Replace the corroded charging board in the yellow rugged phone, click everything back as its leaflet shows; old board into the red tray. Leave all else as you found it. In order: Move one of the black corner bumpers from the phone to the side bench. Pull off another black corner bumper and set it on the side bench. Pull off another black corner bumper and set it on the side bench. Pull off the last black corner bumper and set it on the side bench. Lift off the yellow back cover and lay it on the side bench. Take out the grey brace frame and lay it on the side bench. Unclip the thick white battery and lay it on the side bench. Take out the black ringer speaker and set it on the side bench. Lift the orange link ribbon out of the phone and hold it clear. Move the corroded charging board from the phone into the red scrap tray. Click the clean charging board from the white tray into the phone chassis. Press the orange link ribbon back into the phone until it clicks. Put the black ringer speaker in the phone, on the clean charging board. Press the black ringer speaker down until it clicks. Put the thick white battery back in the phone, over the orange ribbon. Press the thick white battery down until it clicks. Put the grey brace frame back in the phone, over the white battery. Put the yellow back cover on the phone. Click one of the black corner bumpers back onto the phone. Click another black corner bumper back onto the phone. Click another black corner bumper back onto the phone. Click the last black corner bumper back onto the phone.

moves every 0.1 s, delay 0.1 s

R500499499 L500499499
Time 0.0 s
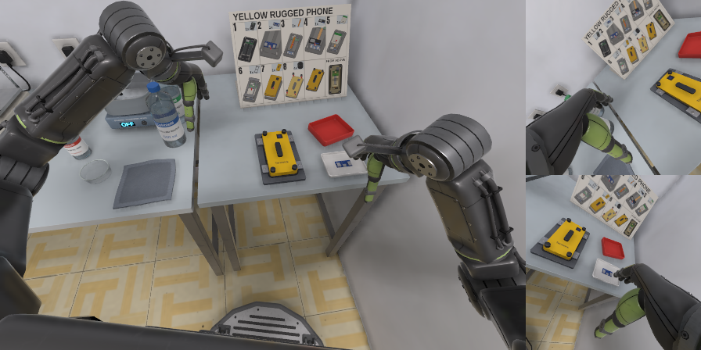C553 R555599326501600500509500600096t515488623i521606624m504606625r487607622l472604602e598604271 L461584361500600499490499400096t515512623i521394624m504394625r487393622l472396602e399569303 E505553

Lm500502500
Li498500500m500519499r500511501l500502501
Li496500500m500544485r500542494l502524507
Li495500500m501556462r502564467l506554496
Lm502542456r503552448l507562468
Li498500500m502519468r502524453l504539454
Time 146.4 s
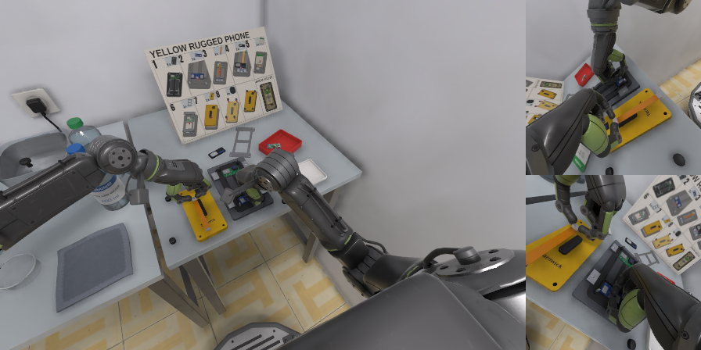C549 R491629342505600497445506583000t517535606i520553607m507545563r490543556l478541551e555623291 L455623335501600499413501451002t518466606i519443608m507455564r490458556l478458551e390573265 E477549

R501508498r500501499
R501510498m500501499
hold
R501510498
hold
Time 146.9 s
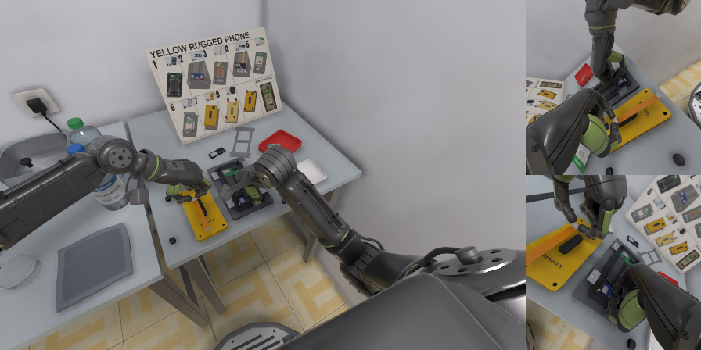C549 R490630343506600495445508583000t517535606i519553607m507545563r490543556l478541551e554623292 L455623336501600499413501451002t518466606i519443608m507455564r490458556l478458551e390573265 E477549

hold
R501506498
R501503498
R501500498
R501498498
R501497498
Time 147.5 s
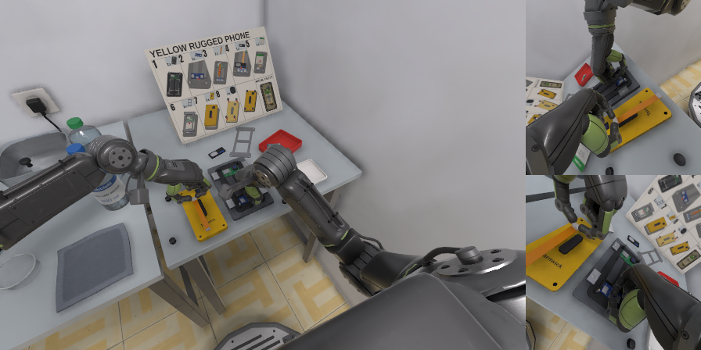C549 R491629342507600494445509583000t517535607i519553607m507545563r490543556l478541551e554623292 L455623335501600499413501451002t518466606i519443608m507455564r490458556l478458551e391573264 E477549

R500496499
R500496499
hold
R500496499
hold
Rt503519487l501501499
hold
Rt502515491i503487491
R500497500t501505497i501495497l500500501
R500498500t500499500i500501500l500499501
R500499499t500497500i500503500
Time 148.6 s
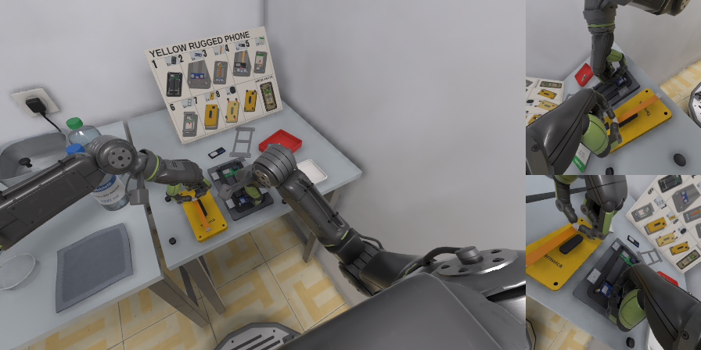C549 R491629341507600494445509583000t517536608i519553608m507545563r490543556l478542551e554623292 L455623335501600499413501451002t518466606i519443608m507455564r490458556l478458551e390573264 E477549

Rt500495500i499506500
R500500499t500497500i499507500m500499503r500498502l500499502
Rt500500499m500498507r500499504l501497503
R500499499i500502500m500498507r500498507l501499505
R500497499m500499507l501499503
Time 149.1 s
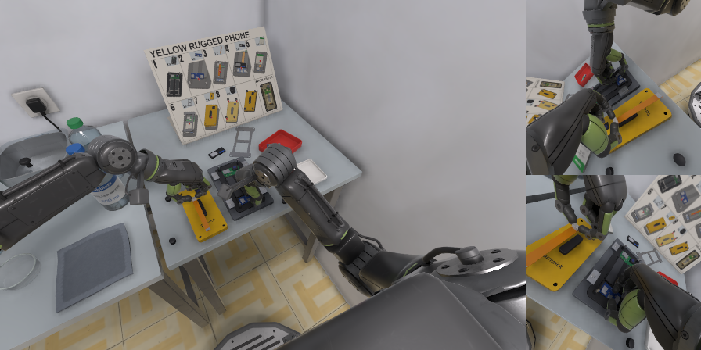C549 R491629342507600494445509583005t517532607i518560608m507544566r490542558l478540553e554623292 L455623335501600499413501451002t518466606i519443608m507455564r490458556l478458551e391573264 E477549

R500495499m499500505r500500504l500500502
R501492499r500500502l500500502
R501491499r500500502
R500490499
R500490499m500500501r500500502l500500502
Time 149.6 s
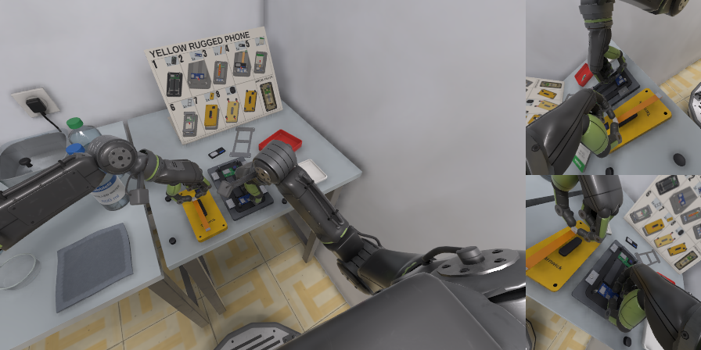C549 R491626342507600494445509583004t517533607i518561608m506543573r490541564l478539557e553622293 L455623335501600499413501451002t518466606i519443608m507455564r490458556l478458551e391573264 E477549

R500492499r500499501
R500495500
Rl501500501
hold
hold
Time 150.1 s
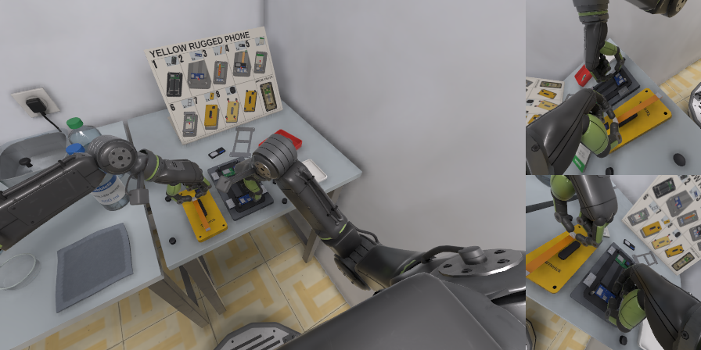C549 R491623342507600494445509583003t517533607i518561608m506543574r490540566l479539560e552621295 L455623335501600499413501451002t518466606i519443608m507455564r490458556l478458551e391573264 E477549

R505496502500501501500t500490500i499510500 L505499504
R511493505 L509499511
R519494509501501501500 L514499518501500499500
R526496513502502501500 L518499523
R532498517502502502500 L523499528501500498500
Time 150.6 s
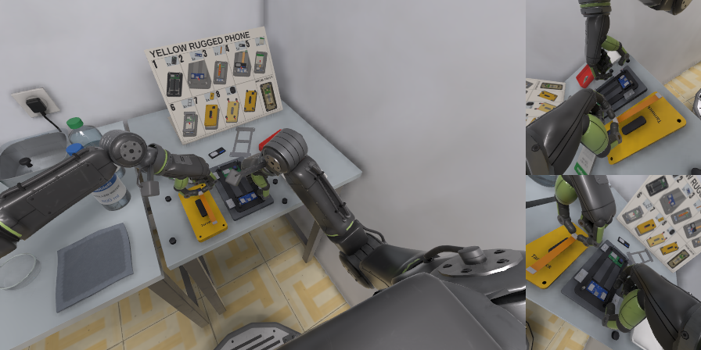C549 R496621345505600495446508584018t517524606i517570608m506543574r490540566l479539560e555621295 L460623341502600499413502451002t518466606i519443608m507455564r490458556l478458551e395573268 E477549

R536499519502502502500 L525499532e533498525
R537500520503503502500 L526500533502500498500t501496498m500500501r500500501e536497525
R536500519503503502500 L525499532t502495498i501505497r500499500
R532500516502503502500 L520502527502500499500t502494497i501506496m500500499
R527501513502502501500 L516505521502500499500t501493497i501507496
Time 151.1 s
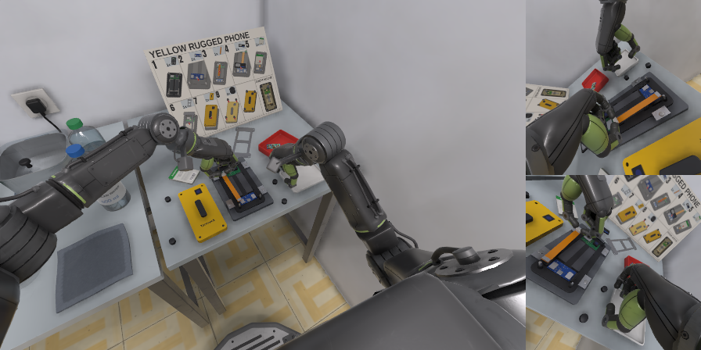C549 R515622355501600499450502586018t517523607i517570608m506543574r490540566l479539560e567619293 L473623358505600501413505451001t519466606i519444608m507455564r490457557l478458551e412573281 E477549

R519503510502501501500 L509509512t501492496r500500499
R513503507 L505509506501500499500t501491496i501508496
R506502502 L501506502t501493496i501507496l500500499
Lt500495498i500504498
Lt500496498l501500500
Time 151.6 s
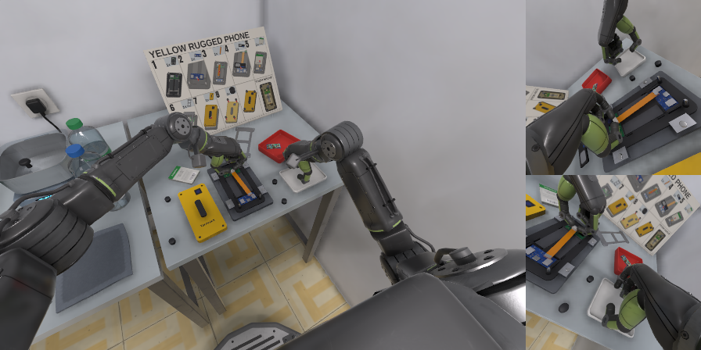C549 R522623360499600500451500587018t517523606i517570608m506543574r490540566l479539560e574619290 L477628364507600502413507452001t519466606i519444608m507455563r490457556l478458551e423575285 E477549

Li501504498m500500501r500500501
R500499499 Ll501500501
hold
R499499499
hold
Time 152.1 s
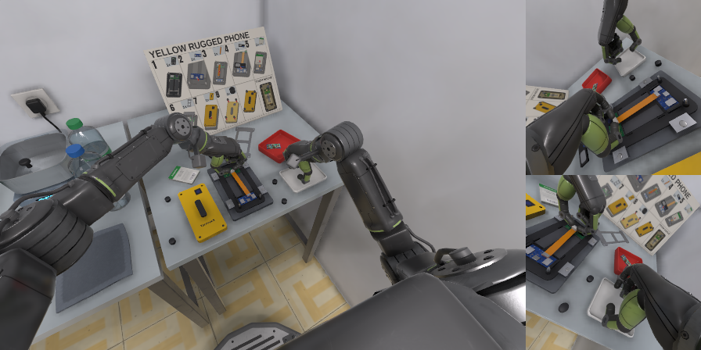C549 R522623360500600500451499587018t517523606i517570608m506543574r490540566l479539560e574619290 L477628364507600502413507452001t518466606i519444608m507455564r490457557l478458552e423575285 E477549

hold
hold
L499501500497503499500
L498503501495505498500e520492508
L500503500
L499502500
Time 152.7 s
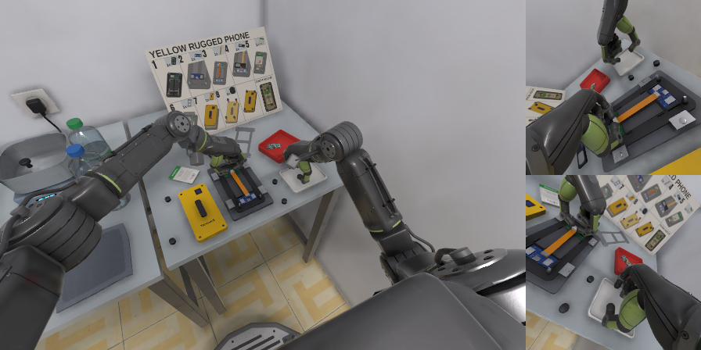C549 R522623360500600500451500587018t517523606i517570608m506543574r490540566l479539560e574619290 L476629364509600498411507455001t518466606i519444608m507455564r490457557l478458552e427574286 E477549

L499503498500501500500e504498502
L500502498e504497502
L500501499e503498501
hold
hold
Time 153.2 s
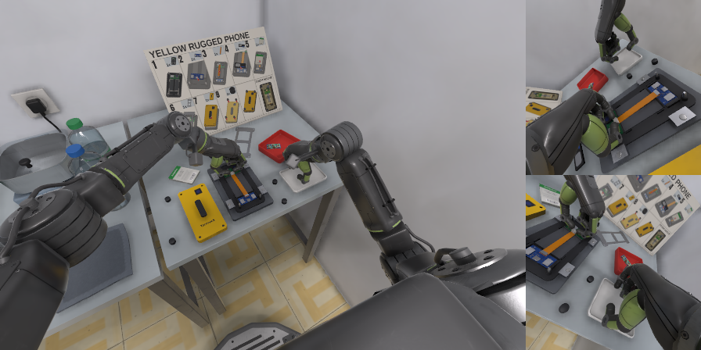C549 R522623360500600500451499587018t517523606i517570608m506543574r490540566l479539560e574619290 L476631364509600497410507456001t518466606i519444608m507455564r490457557l478458552e428572287 E477549

hold
Lt500498499i500502499
Lt500501500i500501500
Lt500502500i500498500
Lt500505500i500495500
Lt500504500
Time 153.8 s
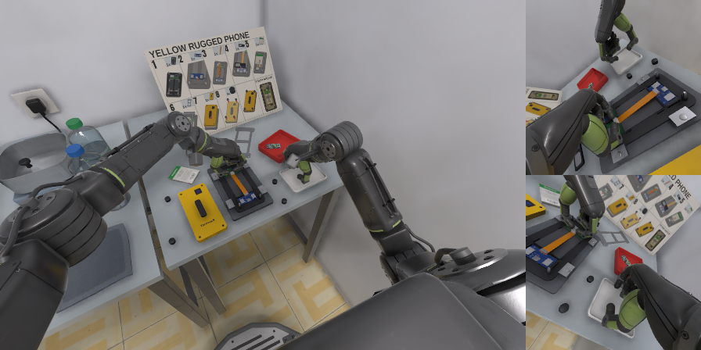C549 R522623360500600500451499587018t517523607i517570608m506543574r490540566l479539560e574619290 L476631364509600497410507456002t518466606i519444608m507455564r490457557l478458552e428572287 E477549

Lt500501500i499495500m500500502r500501501l500501501
Lm500501505r500502504l501502503
Lt499499500m500501507r500500504l501502503
Lm500501507r500500504l501501505
L499497499m500500505r500500503
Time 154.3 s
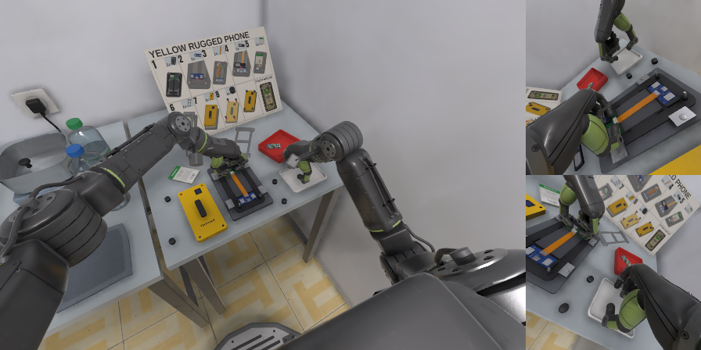C549 R522623360500600500451499587018t517523606i517570608m506543574r490540566l479539560e574619290 L476631364509600497410506456007t518469606i518437608m507456568r490459560l479460554e428572287 E477549

L499495499m500500503l500500503
L500493498r500500502
L500492498m500500501r500500502l500500502
L499490499
L499491499r500501501
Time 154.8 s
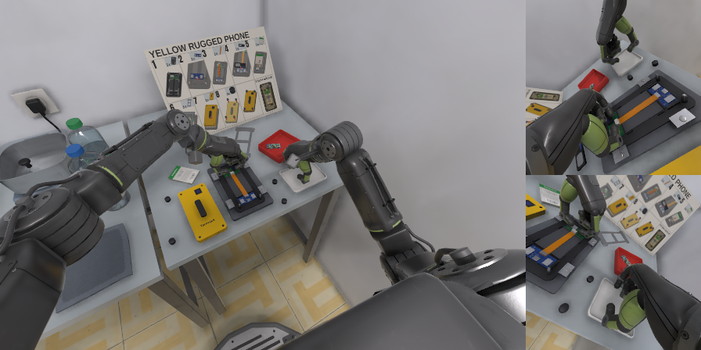C549 R522623360500600500451500587018t517523606i517570608m506543574r490540566l479539560e574619290 L476629364509600497410506456007t517469606i518437608m507456573r490458564l479461558e427571287 E477549

Lr500501501
L500498498
Lr500501501
hold
L503498497500499500500t499511501i498488500
L510498493500498501500t496519507i497481506
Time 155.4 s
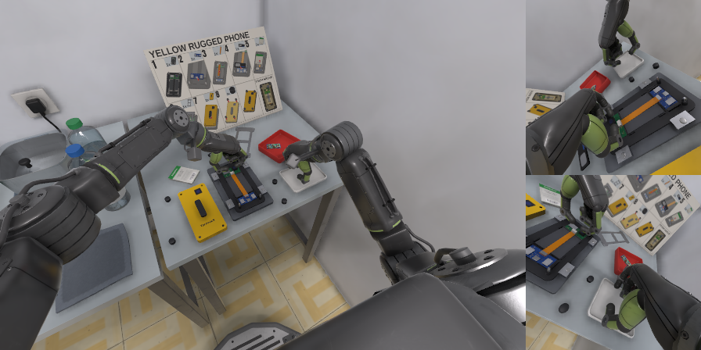C549 R522623360500600500451500587018t517523606i517570608m506543574r490540566l479539560e574619290 L476627364509600497410506456007t517469606i518437608m507456574r490460566l479461559e427570287 E477549

L518497488501498503500
L525496484502497504500t498511505
L526496484501497504500i500497501
L521497487501498503500t501502500
L514498491501499502500
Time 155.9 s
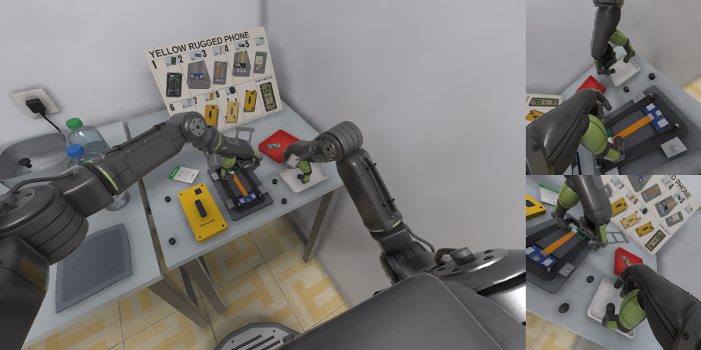C549 R522623360500600500451499587018t517523606i517570608m506543574r490540566l479539560e574619290 L486626359503600498412502452037t514489613i515418614m507456574r490460566l479461559e423569287 E477549

hold
L501498498
hold
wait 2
L499504499
L499509499e504501502
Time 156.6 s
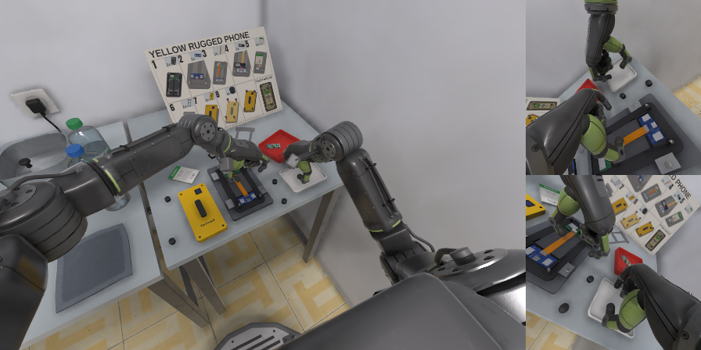C549 R522623360500600500451499587018t517523607i517570608m506543574r490540566l479539560e573619290 L490625357501600499413501451038t515489613i515417614m507456574r490460566l479461559e424568287 E477549

L500510499e504502501
L500506499500500500500e504503501
L499506499e503507499
L499505499e503505500
L499507498t500500501
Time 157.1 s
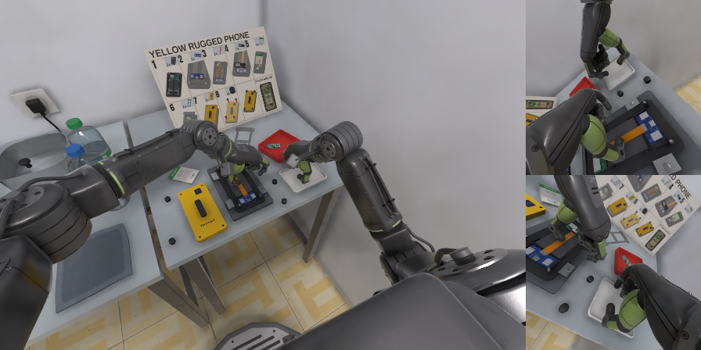C549 R522623360500600500451499587018t517523606i517570608m506543574r490540566l479539560e573619290 L490629357501600499413501451037t515489612i515417614m507456574r490460566l479461559e425569287 E477549

L499509499
L500511499
L500512498t500501502
hold
Lt499501503
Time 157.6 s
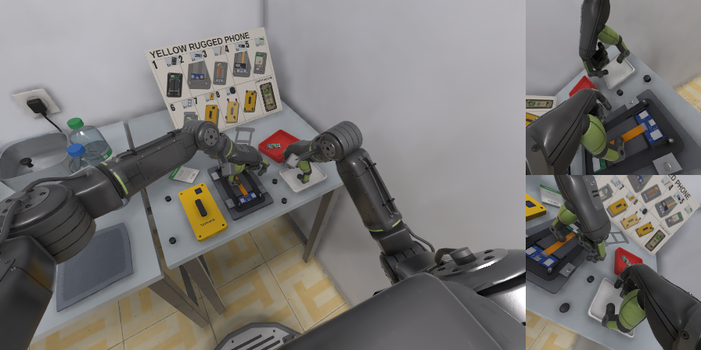C549 R522623361500600501451499587018t517523607i517570608m506543574r490540566l479539560e573619291 L490630358500600499413500451037t515489611i515417614m507456574r490460566l479461559e426569288 E477549

L499508498
L499504498t500501504
L499499499
L499495499
L499491498
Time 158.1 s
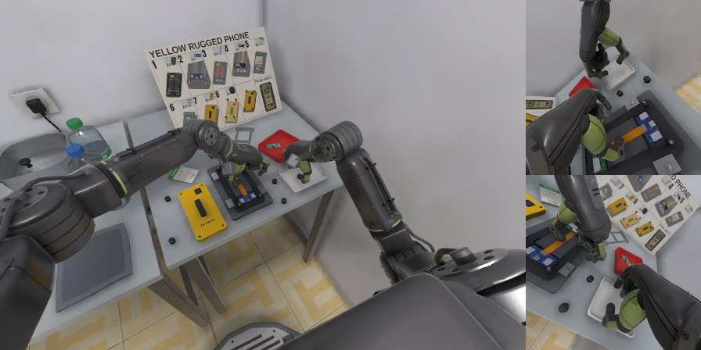C549 R522623360500600500451500587018t517523606i517570608m506543574r490540566l479539560e573619291 L490629357500600498413499451038t515489614i515417614m507456574r490460566l479461559e425569288 E477549

L499488497
L499490498t500499498
hold
hold
hold
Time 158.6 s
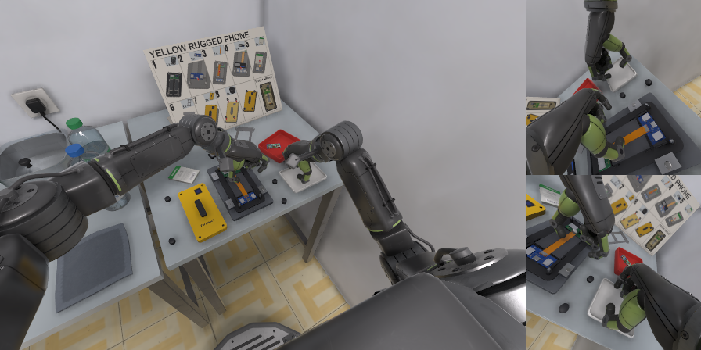C549 R522623360500600500451499587018t517523606i517570608m506543574r490540566l479539560e573619290 L490626357501600499413500451037t515489614i515417614m507456574r490460566l479461559e424567287 E477549

R494496502 L494494499500498500500t500501501i500499502
R487493505 L487490500500495500500
R478494509501498500500 L477491503500490500500t500501501
R472497512501497500500 L469495504500486500500
R466498516501496501500 L464497504500484500500e476490491
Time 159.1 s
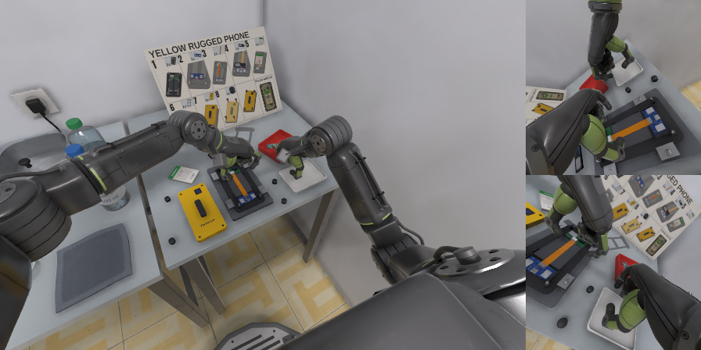C549 R515622363500600501449499586018t517523607i517570608m506543574r490540566l479539560e570618294 L483623358501600498418500442039t515490614i515416616m507456574r490460566l479461559e419565286 E477549

R461498519501496501500 L462498504500483500500e477489491
R457499520501496501500 L462498505500482500500
R456499520501495501500 L462498505500482500500
R457499520502495501500 L462499504500482500500
R457499521502495501500 L462499505500482500500
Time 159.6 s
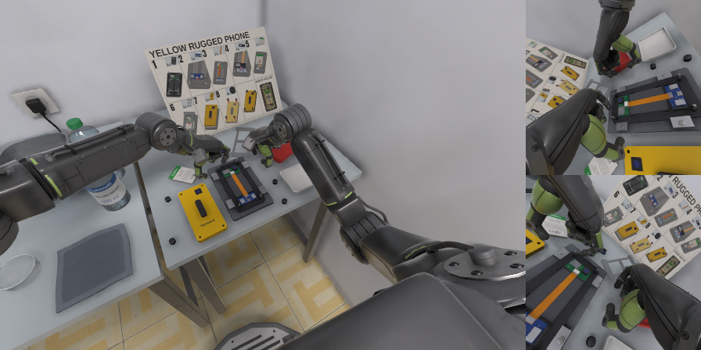C549 R494622374498600501443498582018t517523607i517570608m506543574r490540566l479539560e555614305 L463623361501600498441500419039t515490615i515416616m507456574r490460566l479461559e408561281 E477549

R456499521502495501500 L462499505500483500500
R456499520502495501500e470481518 L463500505500483500500e489493493
R458499520502496501500e476477520 L466505504500483500500
R460500519502496501500e482473522 L471510503500486500500
R466504516502496501500e487474519 L482514501500492501500
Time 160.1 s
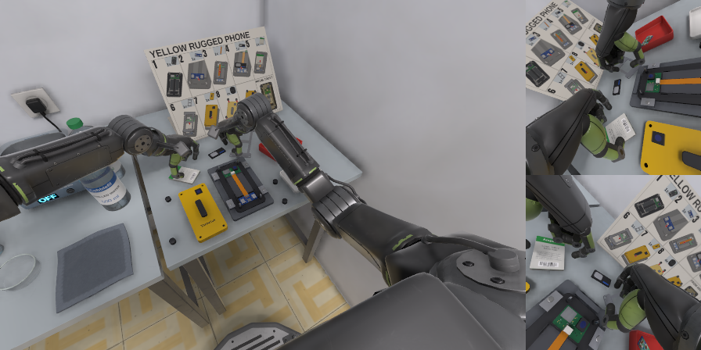C549 R472622386497600503436496577018t517523607i517570608m506543574r490540566l479539560e539605315 L444625364502600498470499405039t515490615i515416616m507456574r490460566l479461559e401558277 E477549

R474508513501497501500e487480512 L491514500500497501500
R485512508 L498508500
R493513503 L500502499
R498508500501500501500
R500502499
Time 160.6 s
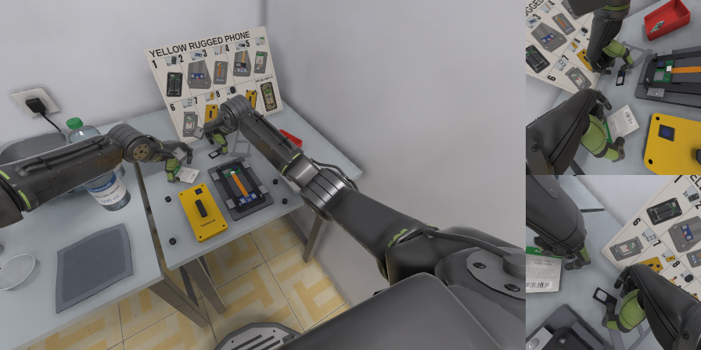C549 R461627391497600504433495574018t517523607i517570608m506543574r490540566l479539560e533596320 L440630364502600498475499403039t515490615i515416616m507456574r490460566l479461559e400561276 E477549

hold
hold
R500506499
R500513499500501500500
R500515498
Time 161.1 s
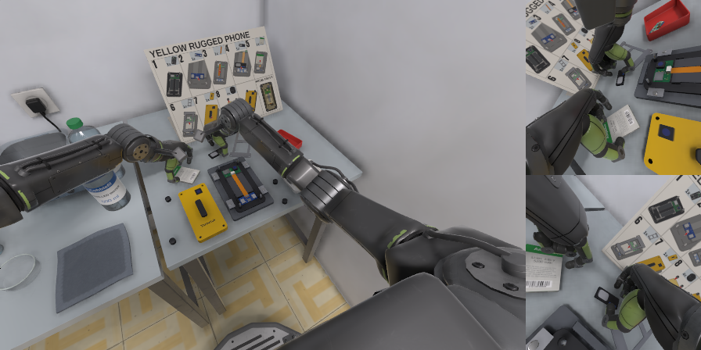C549 R461629391496600504434494575018t517523607i517570608m506543574r490540566l479539560e533597319 L440630364502600498475499403039t515490615i515416616m507456574r490460566l479461559e400560276 E477549

R501511498
R501506498
R501503499
R501503499500500499500
hold
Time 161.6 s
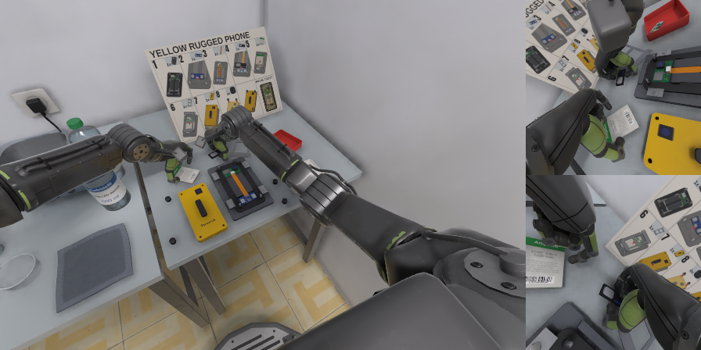C549 R461633392496600505434494575018t517524606i517570608m506543574r490540566l479539560e533599318 L440630365501600498474499403039t515490615i515416616m507456574r490460566l479461559e400561276 E477549

R501502499t500504501i500495500
R501500499
R500497499i500495500
R500497499t501503500i501494499
Ri501494500
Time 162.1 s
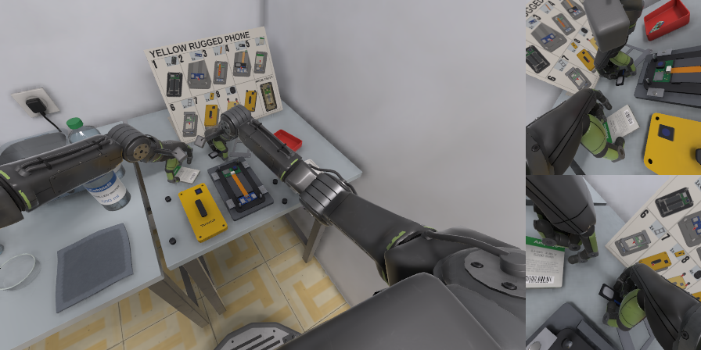C549 R461633391497600504434495575012t517527607i517566608m506543574r490540566l479539560e533598318 L440630365502600498474499403039t515490615i515416616m507456574r490460566l479461559e400561276 E477549

Rt500502500
Rt499500499i500499499
Rt500504498i501496497m500500498r500500498l500500498
Rm500500497r500500497
Rt501506498i501494497l500500497
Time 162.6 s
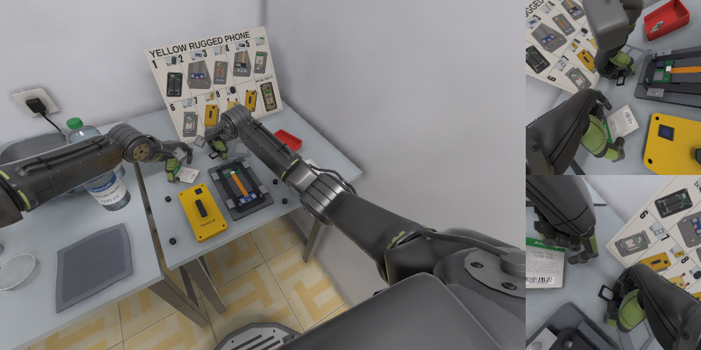C549 R461632391497600505434495575010t517528606i518563608m506543573r490540565l479539559e533598318 L440630364501600498474499403039t515490615i515416616m507456574r490460566l479461559e400560276 E477549

Ri501492497m500500497r500500497
Rt500506497m500500497r500500497l501500498
Rt500507497i501491496m500500497l501501498
Ri501490495m500500497r500500497l501501498
hold
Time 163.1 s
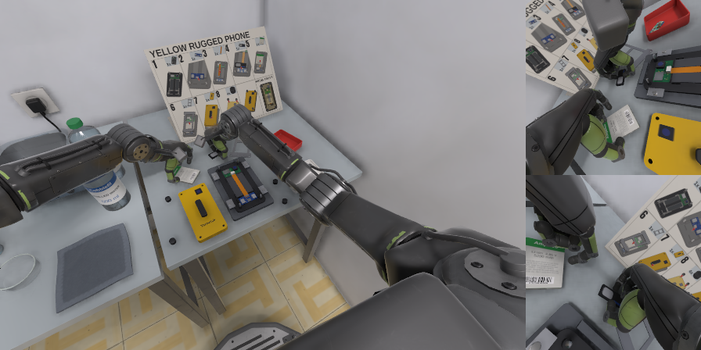C549 R461632391497600505434495575009t518529607i518563608m506543568r491540561l479540555e533598318 L440630364502600498474499403039t515490615i515416616m507456574r490460566l479461559e400560276 E477549

Rt500508496m501500497r500501497l500500498
hold
R501498499m500500497l500500498
hold
R500497499m500501498r499501499l500501498
R500496499
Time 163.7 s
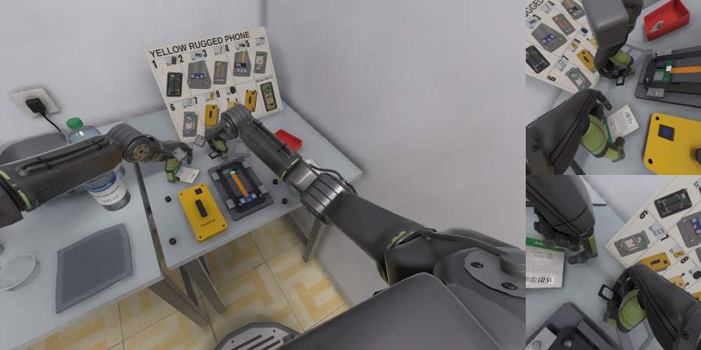C549 R461632391497600504434495575009t518529607i518563608m506543564r491541557l479540552e533598318 L440630364502600498474499403039t515490615i515416616m507456574r490460566l479461559e400560276 E477549

R500496499
R500496499m500501500r500501499l500501499
R500494499
R501488498
R502482496
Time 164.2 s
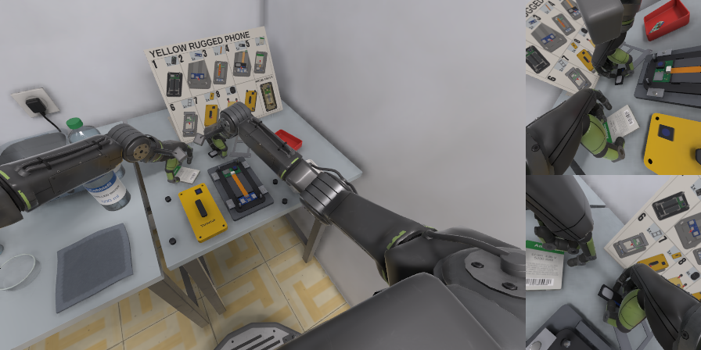C549 R461630391497600505434495575010t518529607i518563608m507545563r490542556l478542551e533598319 L440630364502600498474499403039t515490615i515416616m507456574r490460566l479461559e400560276 E477549

R506478490500502500500
R511477481500503500500
R517484470500504500500
R522492462500505500500
R524497457499506500500
